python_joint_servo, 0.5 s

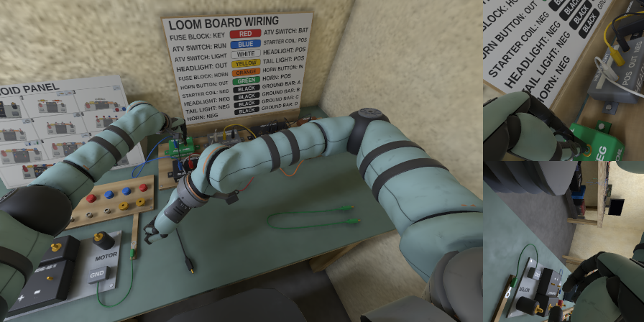R joints 78 42 -76 121 89 -36 -52, 342 92 145, 46 54 -70, -76 65 0, 12, tips 14 22 91, 14 57 92, 6 36 62. L joints 73 20 -50 49 72 -56 25, 679 22 76, 7 -9 -99, -87 49 -10, 0, tips 13 -31 105, 13 -50 106, 5 -38 53. Torso joints 279. Base. Head -16 43. Camera 119 -23 546, 64 -20 -74, -27 -96 2
right.servo_j([1.365, 0.724, -1.332, 2.116, 1.560, -0.624, -0.913])
right.gripper.move(0.012)
right.move_thumb(0.014, 0.022, 0.091)
right.move_index(0.014, 0.057, 0.092)
right.move_middle(0.006, 0.036, 0.062)
left.servo_j([1.271, 0.349, -0.879, 0.861, 1.261, -0.979, 0.439])
left.gripper.move(0.000)
left.move_thumb(0.013, -0.031, 0.105)
left.move_index(0.013, -0.050, 0.106)
left.move_middle(0.005, -0.038, 0.053)
torso.move(0.279)
base.move(0.000, 0.000, 0.000)
head.move(-0.279, 0.751)

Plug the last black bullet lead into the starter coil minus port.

right.servo_j([1.365, 0.724, -1.332, 2.112, 1.567, -0.623, -0.920])
right.move_index(0.014, 0.058, 0.091)
right.move_middle(0.006, 0.037, 0.062)
left.servo_j([1.268, 0.337, -0.880, 0.838, 1.260, -0.962, 0.419])
left.move_thumb(0.015, -0.047, 0.099)
left.move_index(0.016, -0.035, 0.100)
head.move(-0.282, 0.751)
